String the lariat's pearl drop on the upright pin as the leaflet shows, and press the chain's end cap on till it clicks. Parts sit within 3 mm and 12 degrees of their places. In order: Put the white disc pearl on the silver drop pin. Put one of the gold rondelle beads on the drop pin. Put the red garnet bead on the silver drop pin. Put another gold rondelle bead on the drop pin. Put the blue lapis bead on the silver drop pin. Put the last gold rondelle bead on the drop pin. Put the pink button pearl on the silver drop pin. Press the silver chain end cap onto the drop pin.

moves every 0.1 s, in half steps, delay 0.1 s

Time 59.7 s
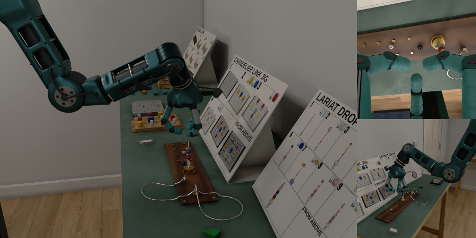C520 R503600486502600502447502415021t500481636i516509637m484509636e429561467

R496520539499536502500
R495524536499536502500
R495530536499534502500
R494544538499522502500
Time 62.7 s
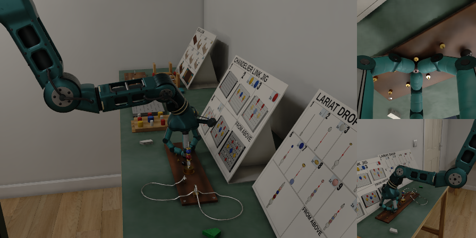C520 R501624500500600500422500437007t500488636i509505636m489506635e423563473

R500486500
R501470496
R503452485
R503440470
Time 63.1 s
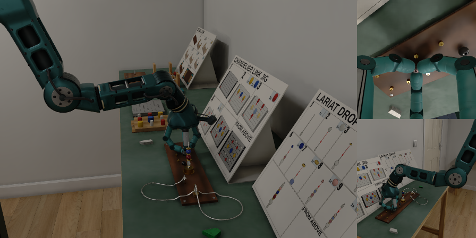C520 R501621500500600500422500437007t500488635i509505635m489506635e423563473

R504430454
R505426439
R508428429
R509436424
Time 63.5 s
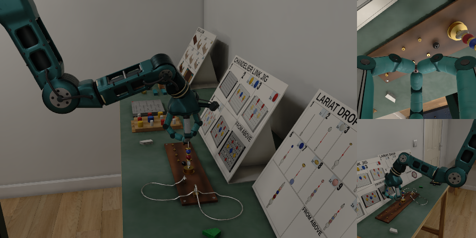C520 R502607491500600500422500437007t500488635i509505635m489506635e424563470

R507450426
R507466433
R506492452
R503514472
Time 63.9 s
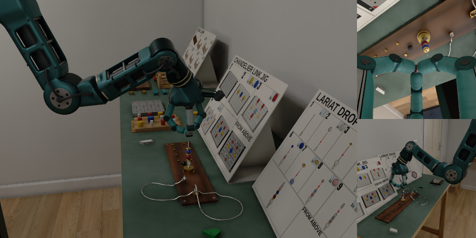C520 R503596474500600500422500437006t500488635i509505636m489506635e428562465

R501516488
hold
hold
hold
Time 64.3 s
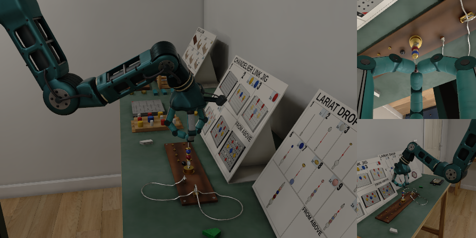C520 R504598472500600500422500437006t500488635i509505636m489506635e428562464

R500502500513500502500
R502504501528500503500
R503504500535500503500
R501504498532500504500
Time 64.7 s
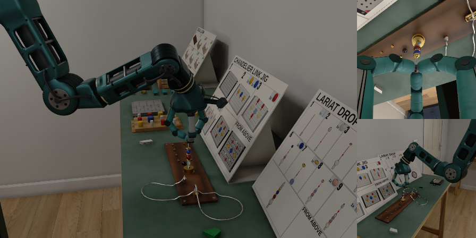C520 R504599473498599512422506438006t500488635i509505636m489506635e428561461

R500504500520500503500
R499506502
R499510502
R499514502
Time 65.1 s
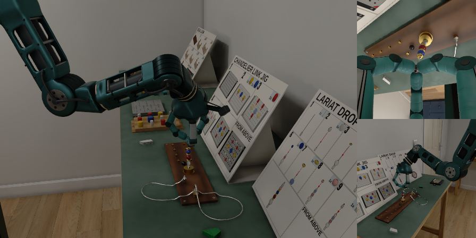C520 R504599473497597525422513439006t500488635i509505636m489506635e429561460

R500510500
hold
hold
hold
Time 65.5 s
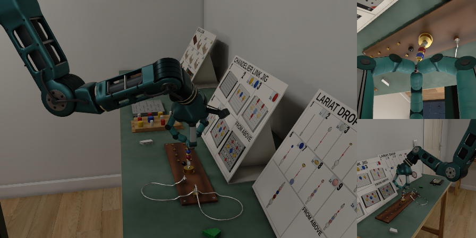C520 R504601473496597524422513439006t500488635i509505636m489506635e428561460

hold
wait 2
Ri495497497m505496496
hold
R500506500
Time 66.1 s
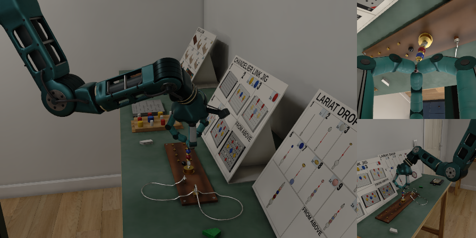C520 R504601473497597524422513439006t500488635i509505636m489506635e428561460

R500514500
R500518500
R500514500m505496496
R500508500m505496496
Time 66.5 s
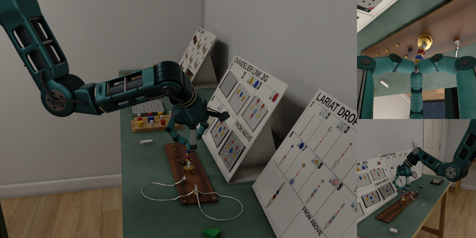C520 R504604473496597524422513439006t500488635i509505636m489506636e428561460

Rm505495496
Rm505495496
Rm505495496
Rt500503498i496497497m505496496
Rt500501499i498499499m502498498
Rt500499500i501500500m499500500
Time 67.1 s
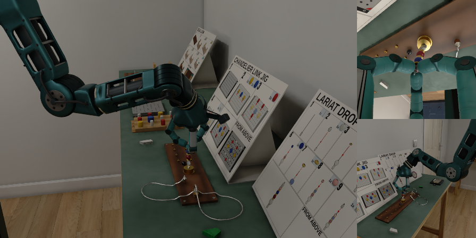C520 R504605473497597524422513439007t500488635i509505636m489506636e428561460

hold
Rt500498500i502501500m498501500
Rt500497500i502501500m498501500
Rt500495500i505503500m496503500
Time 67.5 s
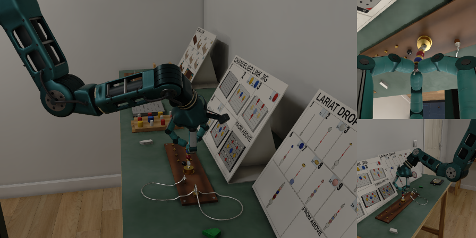C520 R504605473497597524422513439009t500487635i510506636m488507636e428561460

Ri505503500
Rt500497501
Rm499501501
hold
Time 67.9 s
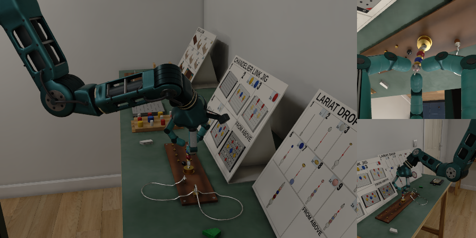C520 R504605473497597524422513439019t500482636i515509636m484509636e428561460

hold
R498486499496508499500
R498472496492518501500
R496474485487524500500
